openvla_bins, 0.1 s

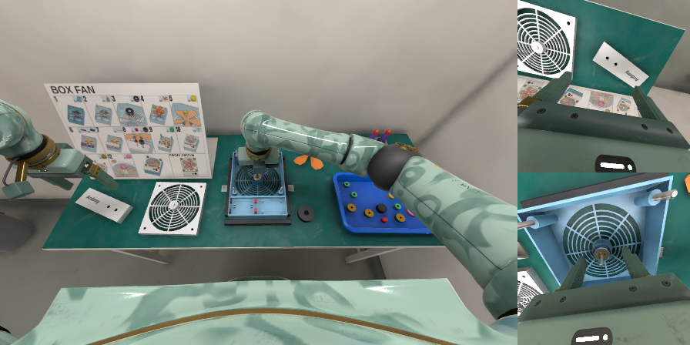R -1 8 607, 0 53 85, 100 -5 4, 64. L -436 32 476, 0 53 85, -100 0 0, 110. Base. Camera 563, 0 -53 -85

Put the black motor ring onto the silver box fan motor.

137 129 117 128 110 98 149 128 128 128 128 128 128 255 128 128 128
